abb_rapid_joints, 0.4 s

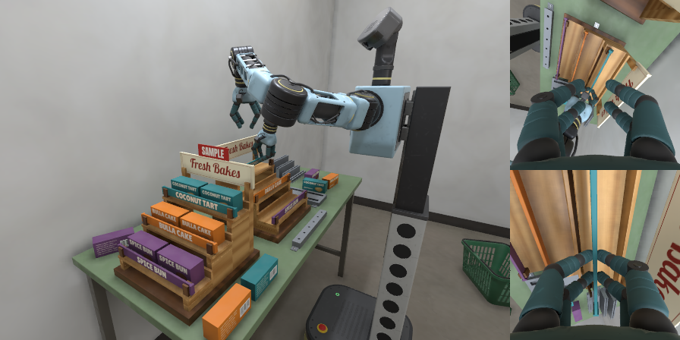R joints 89 -9 -93 73 70 -89 84, 483 115 233, 33 -8 -94, 94 -1 33, 0, tips 19 -8 130, 19 8 130, -19 8 130, -19 -8 131. L joints 103 69 -76 106 109 -101 -116, 444 280 408, 9 -22 -97, 93 38 0, 28, tips 19 22 131, 19 -22 131, -19 -22 131, -19 22 131. Torso joints 759. Base. Camera -95 1050 532, 52 -80 -31, -84 -55 0
T_ROB_R: MoveAbsJ [89.1,-9.0,-93.1,73.1,69.9,-89.1,84.1], vmax, fine, tool0;
T_ROB_R: g_MoveTo 0.0;
T_ROB_R: Set_thumb [18.5,-7.9,129.8];
T_ROB_R: Set_index [18.6,8.3,129.6];
T_ROB_R: Set_middle [-18.6,8.4,130.4];
T_ROB_R: Set_ring [-18.6,-7.7,130.6];
T_ROB_L: MoveAbsJ [103.1,69.0,-76.4,105.6,108.7,-100.9,-116.4], vmax, fine, tool0;
T_ROB_L: g_MoveTo 27.7;
T_ROB_L: Set_thumb [18.5,22.0,131.1];
T_ROB_L: Set_index [18.6,-21.8,131.4];
T_ROB_L: Set_middle [-18.6,-22.1,130.9];
T_ROB_L: Set_ring [-18.6,22.1,130.8];
Set_torso [758.8];
Set_base [0.0,0.0,0.0];

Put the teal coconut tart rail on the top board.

T_ROB_R: MoveAbsJ [89.0,-9.2,-94.4,73.2,69.5,-88.2,84.9], vmax, fine, tool0;
T_ROB_R: g_MoveTo 0.3;
T_ROB_R: Set_thumb [18.5,6.2,123.0];
T_ROB_R: Set_index [18.6,-12.9,117.9];
T_ROB_R: Set_middle [-18.6,-14.6,117.0];
T_ROB_R: Set_ring [-18.6,14.9,117.7];
T_ROB_L: MoveAbsJ [103.2,68.9,-76.4,105.4,108.8,-101.1,-116.4], vmax, fine, tool0;
T_ROB_L: g_MoveTo 27.1;
T_ROB_L: Set_thumb [18.5,21.6,130.7];
T_ROB_L: Set_index [18.6,-21.7,131.4];
T_ROB_L: Set_middle [-18.6,-21.5,131.0];
T_ROB_L: Set_ring [-18.6,21.8,130.7];
Set_torso [757.4];
Set_base [0.1,0.1,0.0];
